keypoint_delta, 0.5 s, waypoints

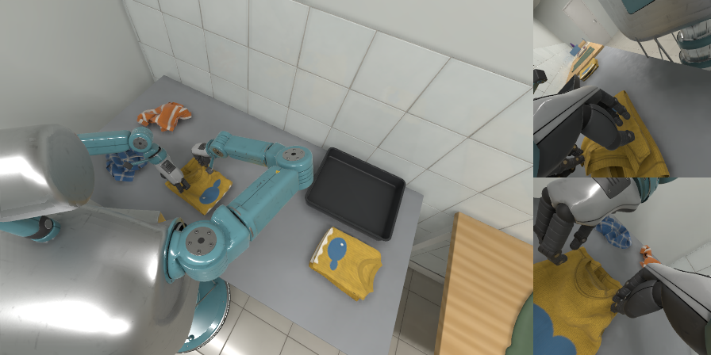R -188 850 515, 0 100 0, -84 0 54, 0, tips 16 38 125, 21 52 126, 3 46 125. L -275 851 409, 0 100 0, -84 0 54, 22, tips 13 -28 124, 24 -65 127, 3 -64 126. Base. Camera 1692, 6 88 47, 100 -7 0

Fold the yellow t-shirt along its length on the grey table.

R500500500504500498496500502t504542477i497473485m503489493 L491516516493499507507499498t501504500i498496499m501495500 B500500500
